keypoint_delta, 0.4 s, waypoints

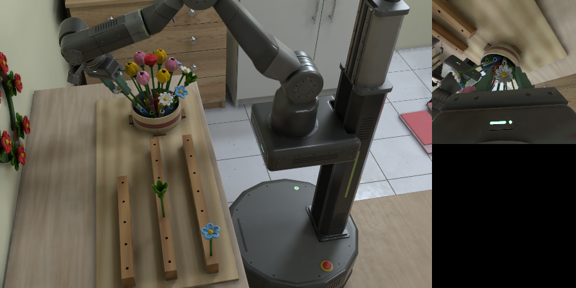R -291 870 1144, 41 91 13, -80 28 53, 50. Base. Camera 1030, 0 69 72, 100 0 0

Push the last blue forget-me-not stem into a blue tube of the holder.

R495490499502499496494501500 B500500500
